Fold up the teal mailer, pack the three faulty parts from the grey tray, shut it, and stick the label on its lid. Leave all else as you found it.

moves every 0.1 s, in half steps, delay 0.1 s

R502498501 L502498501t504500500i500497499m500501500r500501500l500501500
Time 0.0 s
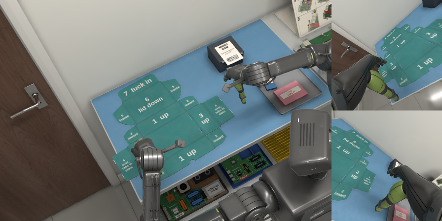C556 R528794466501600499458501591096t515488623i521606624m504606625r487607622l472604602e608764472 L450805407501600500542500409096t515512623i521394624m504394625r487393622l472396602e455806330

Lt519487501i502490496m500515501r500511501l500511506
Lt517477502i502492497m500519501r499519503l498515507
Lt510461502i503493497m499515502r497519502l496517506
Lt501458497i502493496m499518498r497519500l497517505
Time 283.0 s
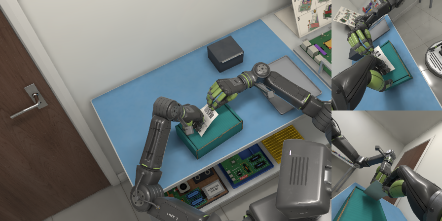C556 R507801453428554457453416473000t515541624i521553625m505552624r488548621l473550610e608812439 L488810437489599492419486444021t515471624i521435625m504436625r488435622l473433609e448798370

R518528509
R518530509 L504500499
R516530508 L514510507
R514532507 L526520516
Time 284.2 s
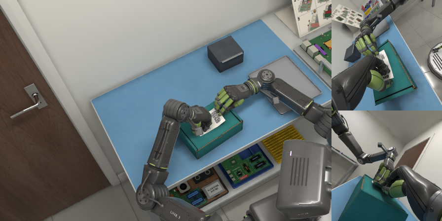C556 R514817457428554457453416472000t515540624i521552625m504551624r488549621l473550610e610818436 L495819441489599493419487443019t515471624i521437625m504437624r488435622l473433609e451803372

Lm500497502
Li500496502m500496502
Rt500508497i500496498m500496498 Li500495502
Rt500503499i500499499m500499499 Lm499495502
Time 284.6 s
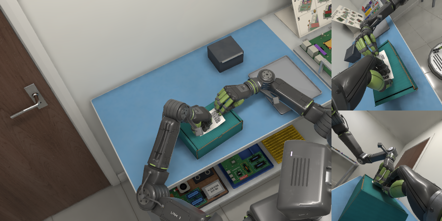C556 R514817457428554457453416472000t515540624i520552625m504552624r488548621l473550610e610818436 L495820441490599494419488443018t515471624i521438624m504438624r488435622l473433609e451803372

Rt500499500i500501500m500501500r500501500l500501500 Li501494502m499494502
Rt500497500i500503500m500503500r500504500l500504500 Li501493503m499494503
Rt500495500i500505500m500505500r500506500l500505500 Lm500494503
Rt500493500i500507501m500507501r500511501l500512500 Li501492503m500494503
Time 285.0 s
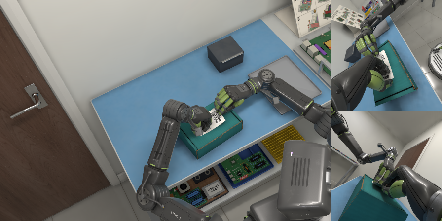C556 R514817457428554457453416472000t515539624i521553624m504553624r488550621l473551610e610818436 L495820441490599494419488443018t515471624i521438624m504437624r488435622l473433609e451803372

Rt500493500m500506501 Lm500494503
Rt499494500r500506501 Li500491502m500493503
Ri500502500 L498522495
Rr499501500
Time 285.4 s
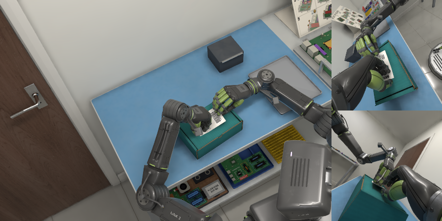C556 R513817457428554457453416472013t515531624i521560625m504560625r488560622l473563610e610818436 L495819441490599494419488443019t515471624i521438625m504436625r488435622l473433609e451803372

R504498501 Li500490501
R514496509
R524496515t499500500 Li500490502
R533494522t500502500 Lm500493503
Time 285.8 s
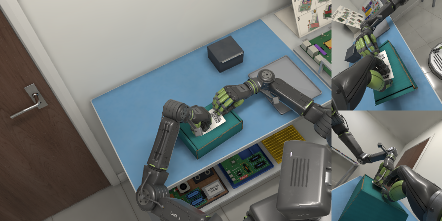C556 R514817457428554457453416472016t515530624i521561625m504561625r487561622l473563610e610818436 L495819441490599494419489443020t515471624i521436625m504435625r488435622l473433609e451803372

R529494519e512486508 Li500490502
R533494520e516484510 Lm500493503
R540492525t500501500e514488509
R543490528e509494505
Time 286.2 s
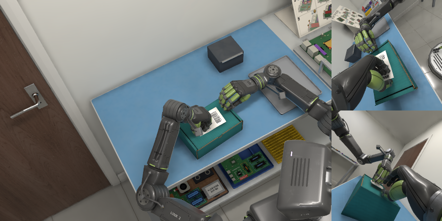C556 R521816462428554457453416472014t515532624i521561625m504561625r487561622l473563610e614816437 L495819441490599494419488443020t515471624i521436625m504436625r488435622l473433609e451803372

R541492523501500498500e510498501 Li500489502
R528500504505508491500e536508494
R515506482507518486500 Li500488503
R509508469508524484500 Lm500492504
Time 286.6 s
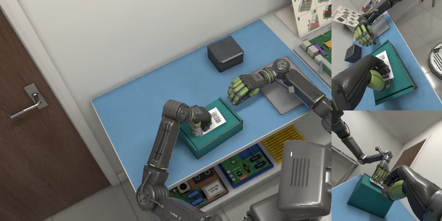C556 R529815466428557460450418472013t515532624i521561625m504561625r487561622l473563610e618816437 L495819441490599494419488443020t515471624i521436625m504436625r488435622l473433609e451803372

R506508464507526481500
R506508466507526481500
R504508470508522484500 Li500488502
R503506480505512491500
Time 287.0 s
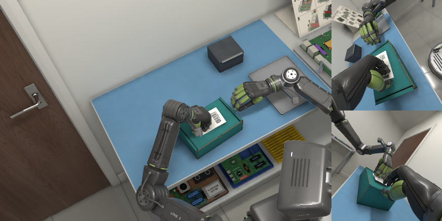C556 R531818460431569477435427479013t515532624i521561625m504561625r487561622l473563610e634818433 L495819441490599494419488443020t515471624i521436626m504435625r488435622l473433609e451803372

hold
Li500487502
R499498502500500500500
hold
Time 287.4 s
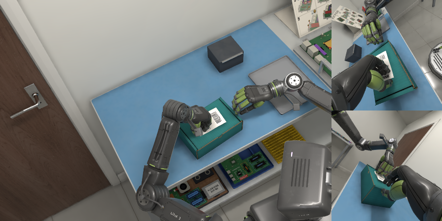C556 R532819457433572482431431481013t515532624i521561625m504561625r487561622l473563610e639817432 L495819441490599494419488443020t515471624i521436626m504435625r488435622l473433609e451803372

R500502500t500497500i500504500m500504500r500504500l500504500
R499514497
R499526497
R501532498
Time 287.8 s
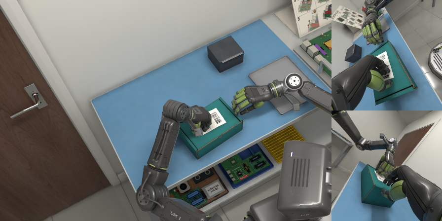C556 R532820457433572483431431481018t515530624i521564625m504563625r487564622l473566610e639818431 L495819441490599494419488443021t515471624i521436626m504435625r488435622l473433609e451803372

R501530498 L503522499i501486502
R501518498 L515520505m501493503
Rm501498500 L531518513
R498514499499500497500i501498500 L540516520
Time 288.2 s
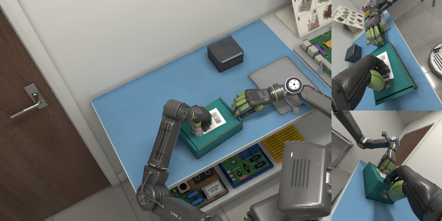C556 R532824457432571483431430481022t515529624i521566625m503567625r487565622l473567610e639821430 L496819442489599494419488443020t515471624i521437625m504436625r488435622l473433609e452803373

Rm501496500 L541514521
L541514521i500484502m499491503
Rm500495500 L540512520
L540510520
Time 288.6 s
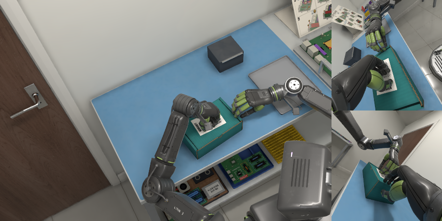C556 R532824457431571483432429481022t515529624i522566626m504568625r487565622l473567610e639821429 L503819445489599493419487443021t515471624i521435625m505436625r488435622l473433609e456803379

Ri499497499m500494500 L539510522
Rm500494500 L533508522i501491501
Ri499497499m500493500 L521508524m500494502
L502508530i501495501m500495502
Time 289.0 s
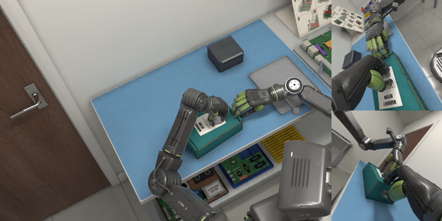C556 R532824457431571483432429481022t515529624i521566625m504567626r487565622l473567610e639821429 L512819450489599493419487443025t515471624i521429626m504433626r488435622l473433609e462802384

Ri500497500m501493499 L484508533i500498501
Ri500497500m501492499 L472508524i500500501m499496501
Rm501492498 L466510513i499502500
Rm500491497 L459510496i499504499m499498500
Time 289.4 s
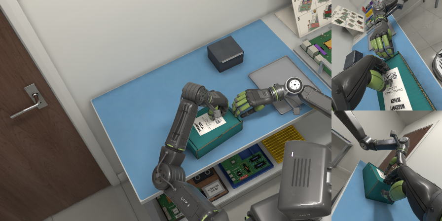C556 R532824457431571483432429481022t515529624i521565626m504567627r487565622l473567610e639821429 L511819456489599493419487443026t515471624i522427627m504432626r488435622l473433609e465799387

Ri500496499 L455510482i499506499m500500501
Rm500490497 L451512476i498512498m500502500
L448512473i497521498m501504499
Rm501487496 L447512471i497528496m500504498
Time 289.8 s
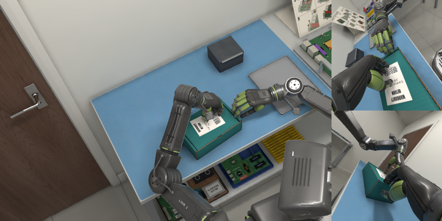C556 R532824457431570483432429481023t515529624i521566626m504568627r487565622l473567610e639821429 L505818455490599494418488444033t515471624i523416627m503430627r488435622l473433609e461800384

Rm501485494 L447512469i497535495e468498470
Rm500497498 L454512469i498532493
Ri500501500m499506501 L461504472i499516495m500499501
Ri500503500m499508502 L463502472m500496502
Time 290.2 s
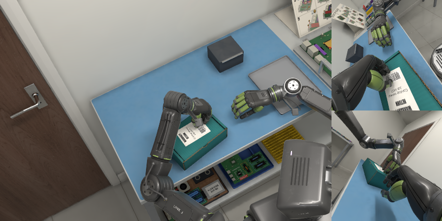C556 R532826457432572482431430482015t515529624i521562625m505556623r487565622l473567610e639821429 L496819450490599493419488443018t515471624i521438625m504438624r488435622l473433609e454801377

Rm500505502 L465500473i500505498m500494503
L477502481i501490503
Li501486504
Li501488504m500498502
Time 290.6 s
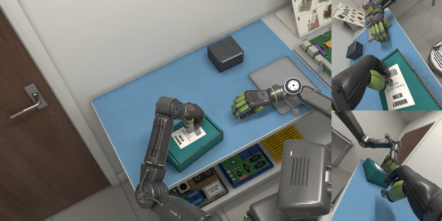C556 R532826457433572483431430481020t515529624i521564625m504564625r487565622l473567610e639821429 L488819445489599493419487443015t515471624i520447622m504435625r488435622l473433609e451801373

hold
Li500498501
hold
R499498497
R497498497 Li500499500
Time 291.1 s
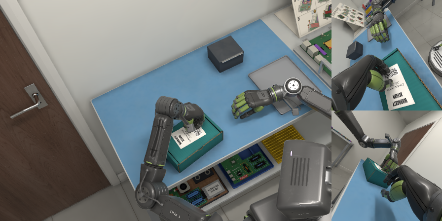C556 R532826457433572483431430482020t515529624i521565625m504564625r487565622l473567610e639821429 L488819445489599493419487443021t515471624i521436625m504435625r488435622l473433609e451801373

Lm501499502
hold
hold
Lm500498501
R503482499t500488500i500512500m500512500r500511500l500512500 L498496495
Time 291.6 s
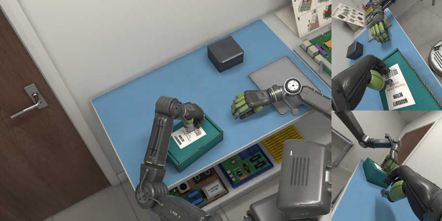C556 R531826457433572482431430482020t515529624i521565625m504564625r487565622l473567610e639821429 L488819445489599493419487443021t515471624i521435625m505436626r488435622l473433609e451801373

R504454501t500476500i500524500m500521500r500522500l498523499e506474513 L498478495
R520438505499504496500t500466500i500533501m500529501r500533500l499526497 L486468485500498500500
R544440507501514485500t500469499i500527500m500531500r501525500l500522494 L469476468500492500500m499501499
R561442509503520480500r501516499l501513495 L455490454500490500500
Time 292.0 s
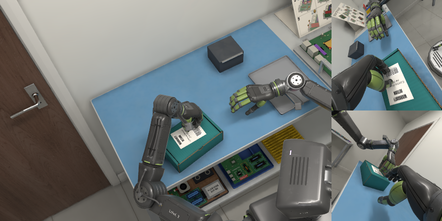C556 R535817458435574484428433484076t515501625i521595627m504590627r487593623l471593608e641816431 L486815443489599492420486442022t515471624i521435625m504433626r488435622l473433609e450799373

R563442507503520480500i500507498r500510499l501509495 L450496450500494500500
R562446509503520480500 L450498450m500501500
R562448509502520477500l500503498 L451500453500498500500
R564446512502522477500 L461506465
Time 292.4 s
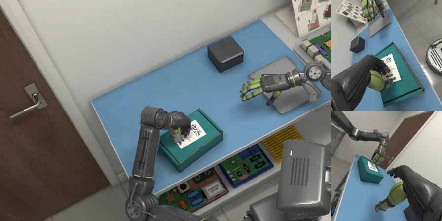C556 R549806461446584495416446495096t515488623i521605624m504606626r487606622l472604602e654803430 L475815432489599492422486439021t515471624i521435625m504435626r488435622l473433609e443800362

R562444511503522480500e539442486 L481514483
R549458506501516485500l500499501 L496522494
R525480502 L503524499
Rl499500500 L502518501
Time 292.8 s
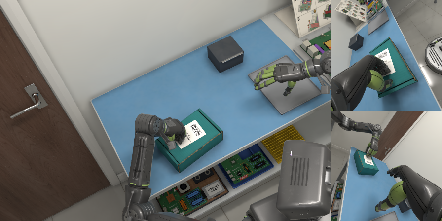C556 R561796463457590503410457506096t515488623i521606624m504606626r487607622l472604602e662791427 L471818429489599492423486438021t515471624i521435625m504435626r488435622l473433609e441801356

R498498499501500498500l500501500
L499506497m500498500
hold
Lm500497501
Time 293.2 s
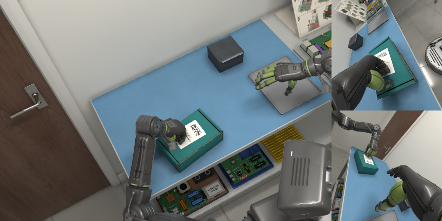C556 R561796464458591503410458506096t515488623i521606624m504606626r487607622l472604602e662791427 L471819429490599492422487438020t515471624i521436625m504436625r488435622l473433609e441802355

hold
Li500498501
hold
hold
hold
Li500497501m501497501
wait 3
Lm500498501
L499498497t500509500i499487501m499488501r500491500l500491500
L499472497t500520500i499472499m499476500r500482500l499480500
L500448489500498500500t500531500i499459497m500466499r500472500l499475498
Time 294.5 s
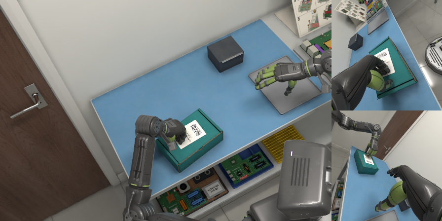C556 R561796464458591503410458506096t515488623i521606624m504606626r487607622l472605602e662791428 L471819429489599492423487438024t515473624i521434626m505433625r488433622l473431610e441802355

L499442460506488496500t500532499i500467496m500470499r500474501l500477495
L497452429509478493500t500523498i501484498m500480499r500480499l501486495
L493458417512474491500i501498501m500492500r500489499l500489494
L492460419512474489500r500492499
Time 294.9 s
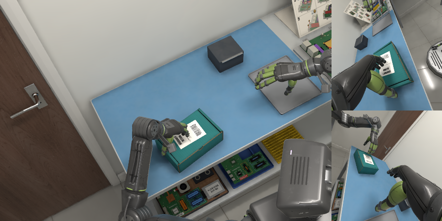C556 R561796464458591503410458506096t515488623i521606624m504606626r487607622l472605602e662791427 L471810424492599494426490433096t515506624i520393623m504398625r488403623l472404607e437799349

L494462421510474489500
L496462422510474491500
L496460422512474491500
L497464431510478491500
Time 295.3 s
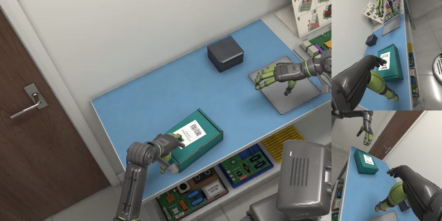C556 R561796464458591503409458506096t515488623i521606624m504606626r487607622l472605602e662791427 L469801405500600503443503418096t515512623i521396625m504393625r487393622l472399604e433794325

L499478460504488495500
hold
hold
hold
